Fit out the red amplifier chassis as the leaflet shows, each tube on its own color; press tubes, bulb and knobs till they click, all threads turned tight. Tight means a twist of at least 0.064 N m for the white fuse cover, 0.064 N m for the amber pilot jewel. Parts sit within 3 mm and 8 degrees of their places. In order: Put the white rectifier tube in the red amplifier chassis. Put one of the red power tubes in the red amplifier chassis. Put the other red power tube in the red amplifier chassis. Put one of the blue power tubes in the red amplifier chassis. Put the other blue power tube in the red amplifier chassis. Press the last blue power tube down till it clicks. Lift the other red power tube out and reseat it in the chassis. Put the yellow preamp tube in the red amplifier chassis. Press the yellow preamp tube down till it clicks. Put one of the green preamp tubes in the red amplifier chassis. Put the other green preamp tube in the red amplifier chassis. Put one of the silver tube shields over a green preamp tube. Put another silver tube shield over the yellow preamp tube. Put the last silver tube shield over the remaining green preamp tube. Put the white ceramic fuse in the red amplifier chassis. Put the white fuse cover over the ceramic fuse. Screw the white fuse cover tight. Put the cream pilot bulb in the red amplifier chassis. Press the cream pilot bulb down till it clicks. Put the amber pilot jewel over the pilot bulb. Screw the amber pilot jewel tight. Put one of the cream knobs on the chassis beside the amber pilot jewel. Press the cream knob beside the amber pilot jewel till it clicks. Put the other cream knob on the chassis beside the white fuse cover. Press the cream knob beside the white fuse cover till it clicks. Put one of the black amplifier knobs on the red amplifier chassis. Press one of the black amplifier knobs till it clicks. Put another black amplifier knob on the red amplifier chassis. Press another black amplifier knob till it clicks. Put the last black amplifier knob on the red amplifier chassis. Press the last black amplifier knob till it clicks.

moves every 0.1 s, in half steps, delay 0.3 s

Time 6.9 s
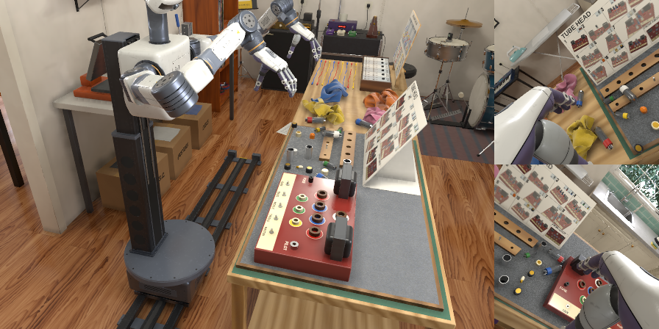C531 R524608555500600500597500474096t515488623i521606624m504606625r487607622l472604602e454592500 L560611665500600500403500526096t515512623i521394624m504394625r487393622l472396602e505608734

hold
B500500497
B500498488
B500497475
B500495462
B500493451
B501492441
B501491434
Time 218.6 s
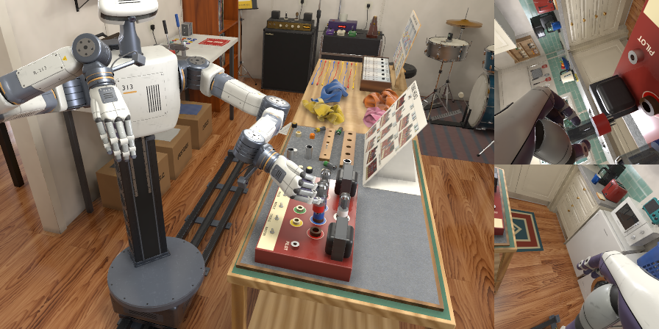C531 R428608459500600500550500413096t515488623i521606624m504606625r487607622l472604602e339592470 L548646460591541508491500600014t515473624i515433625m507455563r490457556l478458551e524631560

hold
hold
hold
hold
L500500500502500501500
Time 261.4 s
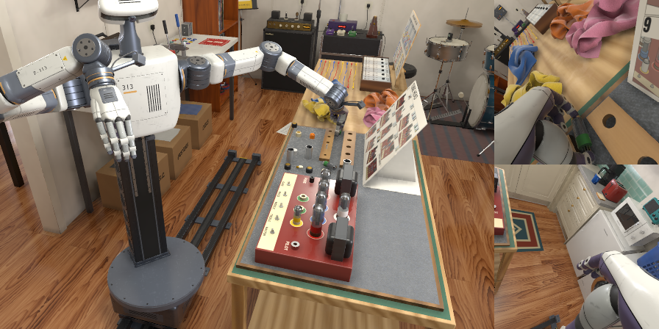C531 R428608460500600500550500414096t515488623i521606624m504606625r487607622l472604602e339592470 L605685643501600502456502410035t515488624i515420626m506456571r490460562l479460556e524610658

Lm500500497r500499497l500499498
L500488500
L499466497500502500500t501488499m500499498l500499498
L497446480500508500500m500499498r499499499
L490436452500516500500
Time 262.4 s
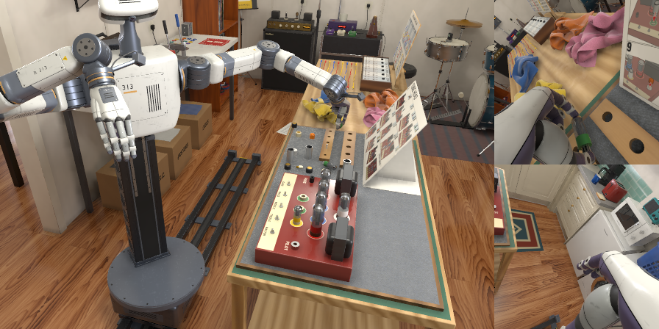C531 R428608460500600500550500414096t515488623i521606624m504606625r487607622l472604602e339592470 L603672635501600502447502415035t515488624i515420626m506455563r490458556l478458551e522608660

L479486391499526502500
L479490391497524501500
L479494391497524501500
L479496391499524502500
L478500390499526502500
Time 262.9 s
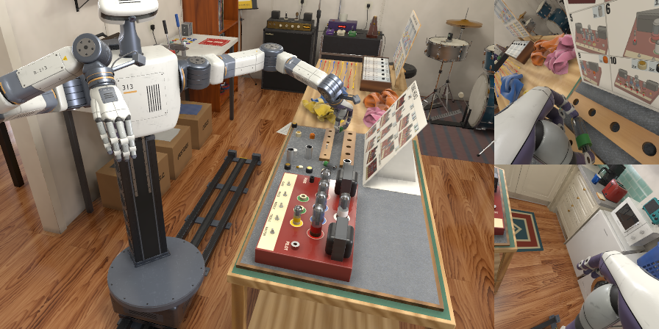C531 R428608460500600500550500413096t515488623i521606624m504606625r487607622l472604602e339592470 L597665605500600502428502431035t515488624i515420626m506455563r490457556l478458551e528610652

L478502390500526500500
L478506390498526499500
Re500500500 L479510391497526501500e524506438
L479514393497526501500
L480520395499526502500
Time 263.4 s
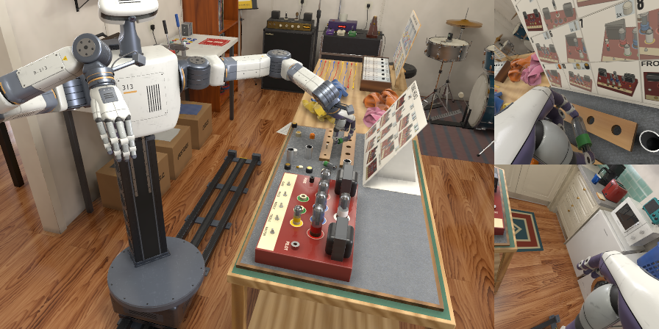C531 R428608460500600500550500414096t515488623i521606624m504606625r487607622l472604602e339592470 L591665578500600501415501448035t515488624i515420626m506455563r490457556l478458551e535614638

L477532396499528502500
L484544414500524500500
L489558441498520499500
L494562470498512499500
L497554490
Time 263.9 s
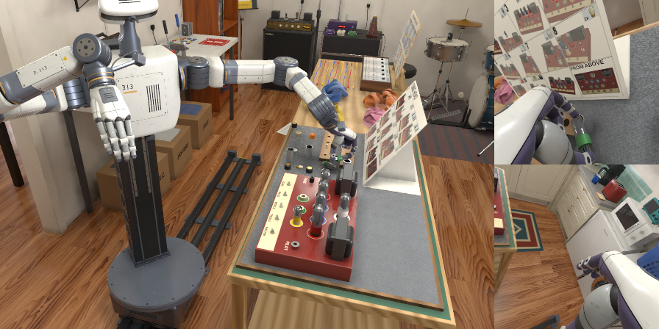C531 R428608460500600500550500413096t515488623i521606624m504606625r487607622l472604602e339592470 L586669553499600501406499467035t515488624i515420626m506455563r490457556l478458551e539615625

L501536498
L500518500
L500504500
hold
hold
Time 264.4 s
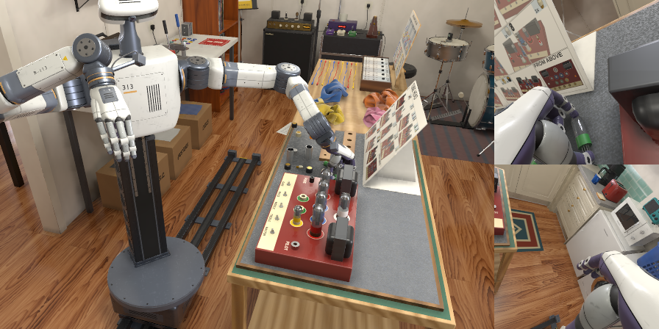C531 R428608460500600500550500414096t515488623i521606624m504606625r487607622l472604602e339592470 L585683545499600500403499476035t515488624i516420626m506455563r490457556l478458551e539620619

L500500500
L500504500
L500508500
L500510500
L500512500
L500512500
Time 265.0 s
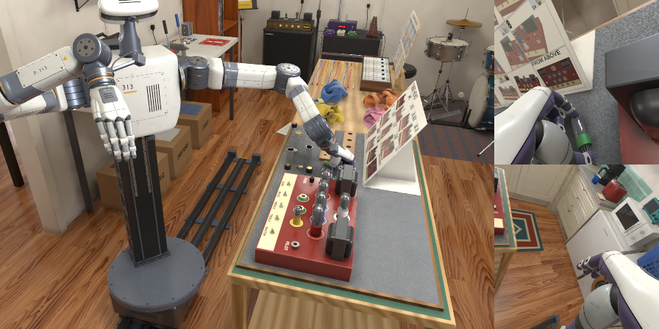C531 R428608460500600500550500414096t515488623i521606624m504606625r487607622l472604602e339592470 L585684545499600500403499476035t515488624i516420626m506455563r490457556l478458551e539620619

L500500500
hold
hold
hold
hold
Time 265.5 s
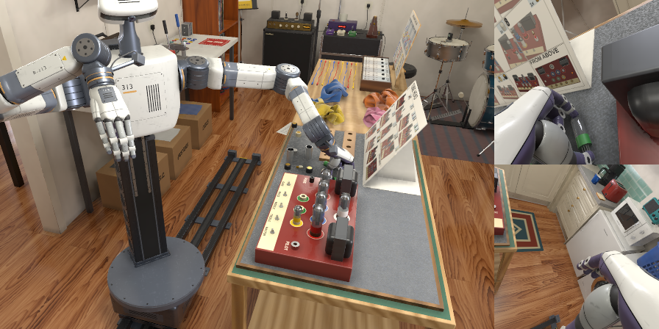C531 R428608460500600500550500413096t515488623i521606624m504606625r487607622l472604602e339592470 L585685545500600500403500476035t515488624i515420626m506455563r490457556l478458551e539620618

hold
Lt502489499i500511499
Lt501495500i500505500
L500500500t499500500i500499500
Lt499503500i501497500
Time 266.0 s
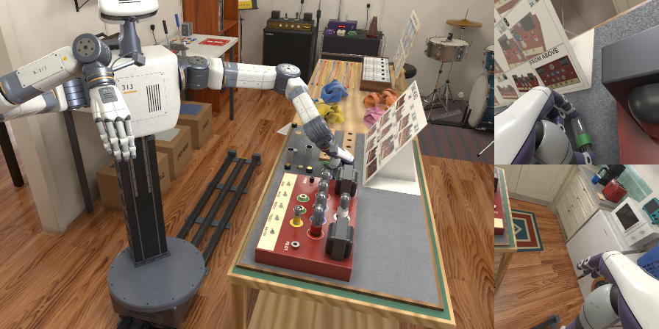C531 R428608460500600500550500414096t515488623i521606624m504606625r487607622l472604602e339592470 L585685545499600500403499476035t515488624i515420626m506455563r490457556l478458551e539620619

Lt499504500i500496500
Lt500507500i500493500m500501504r500501502l500501501
Lt500505500m500500506r500502506l500502505
Lt500502500m500500506r500501504l500501504
Lm500500506r500503504l501502504
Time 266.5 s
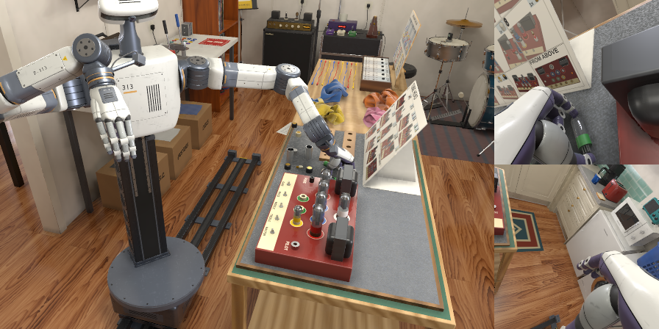C531 R428608460500600500550500414096t515488623i521606624m504606625r487607622l472604602e339592470 L585685545499600500403499476041t515492625i515416626m506455563r490457556l478458551e539620619

Lm500501505r500502504l501501504
Ll501501504
Lm500500502r500500502
L500498500r500500502
hold
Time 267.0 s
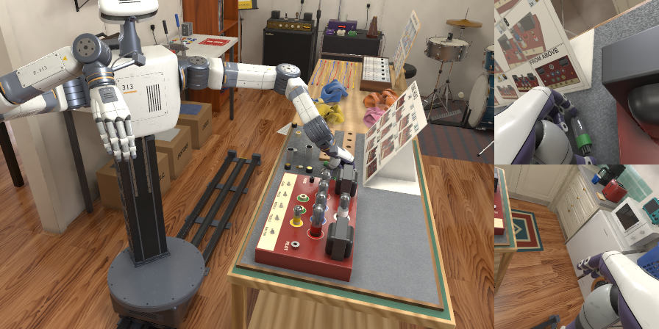C531 R428608460500600500550500414096t515488623i521606624m504606625r487607622l472604602e339592470 L585685545499600500403499476046t515495625i515411626m506457573r490461563l479461558e539620619

Lr500499501
L500484500
L500462500
L500450500
L500454500
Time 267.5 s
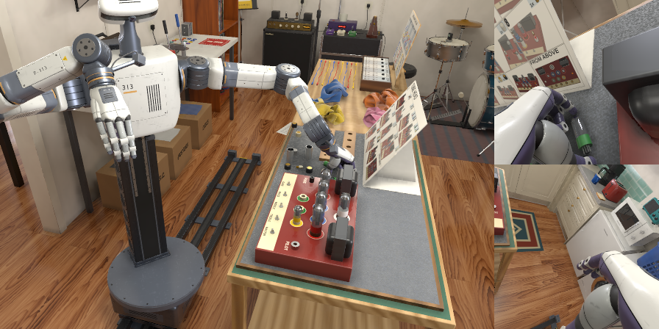C531 R428608460500600500550500414096t515488623i521606624m504606625r487607622l472604602e339592470 L585684545499600500403499476046t515495625i515411626m506456574r490460566l479461559e539620619

L500468500
hold
hold
hold
L499496502497508501500t500493500i500507500
